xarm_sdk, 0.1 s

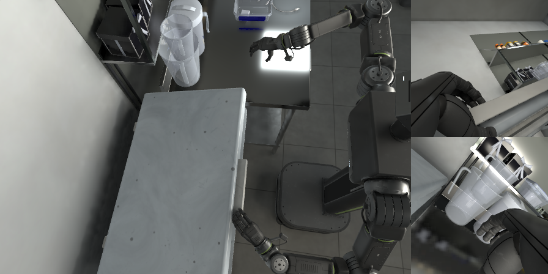R 462 -408 1098, 26 -4 -96, 95 -17 26, 59, tips 12 3 104, 18 75 105, 3 75 105, -10 76 102, -24 78 91. L 476 259 1031, 62 -68 -38, -37 17 -91, 31, tips 12 -17 104, 17 -61 105, 4 -61 105, -10 -61 102, -23 -64 92. Camera 494 359 2041, 15 -36 -92, -98 -14 -10
right.set_servo_cartesian([461.8, -407.8, 1097.9, 164.8, -0.1, 80.1])
right.set_gripper_position(627)
right.move_thumb(12.4, 3.1, 104.4)
right.move_index(17.9, 75.2, 105.1)
right.move_middle(3.4, 75.2, 104.8)
right.move_ring(-10.3, 76.1, 102.1)
right.move_little(-23.5, 77.6, 90.8)
left.set_servo_cartesian([476.0, 259.0, 1031.1, -112.7, -8.3, -134.2])
left.set_gripper_position(332)
left.move_thumb(12.4, -16.9, 104.4)
left.move_index(17.4, -60.9, 105.3)
left.move_middle(3.9, -60.9, 105.3)
left.move_ring(-10.3, -61.4, 102.1)
left.move_little(-22.9, -63.6, 91.8)

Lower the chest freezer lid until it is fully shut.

right.set_servo_cartesian([462.3, -407.6, 1097.8, 164.8, -0.1, 80.1])
right.move_thumb(12.5, 3.3, 104.4)
right.move_index(17.8, 75.3, 105.1)
right.move_middle(3.4, 75.3, 104.8)
right.move_ring(-10.3, 75.5, 102.1)
right.move_little(-23.1, 77.5, 90.8)
left.set_servo_cartesian([463.0, 259.1, 968.5, -111.4, -4.2, -134.9])
left.set_gripper_position(314)
left.move_thumb(12.5, -17.5, 104.1)
left.move_index(17.8, -58.2, 105.1)
left.move_middle(2.9, -59.4, 105.3)
left.move_ring(-10.5, -61.6, 102.1)
left.move_little(-23.0, -63.8, 91.8)
